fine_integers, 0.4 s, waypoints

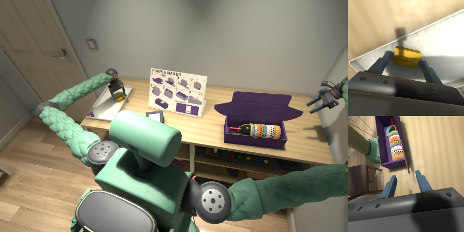R 828 -597 1059, -16 55 -82, 97 24 -3, 50. L 707 700 864, 0 0 -100, -90 43 0, 84. Base. Camera -185 -260 1902, 60 32 -74, 40 -91 -7
82768,-59715,105916,-16210,-20398,-4680,5049,70703,69956,86403,16696,-26591,29,8416,0,0,0

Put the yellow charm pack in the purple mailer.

82749,-59809,105899,-16204,-20393,-4693,5049,70703,69956,84003,16718,-26624,57,8415,4,0,3
